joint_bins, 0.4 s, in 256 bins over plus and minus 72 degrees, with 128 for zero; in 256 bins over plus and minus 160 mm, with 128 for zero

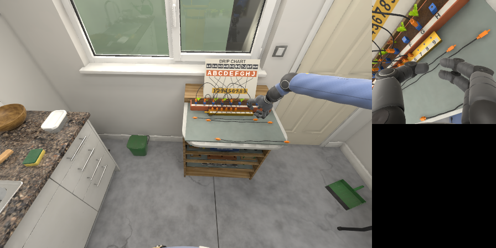R joints 84 51 -107 80 -43 -9 -108, 966 -456 968, 44 7 -90, -62 -70 -36, 21, tips 0 -22 159, 15 21 160, -15 21 160. Torso joints 897. Base. Camera 137 -8 1712, 68 2 -73, 2 -100 -1

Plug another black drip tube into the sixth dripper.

130 115 128 101 91 150 172 36 128 128 128 128 128 128 128 128 128 128 128 128 128
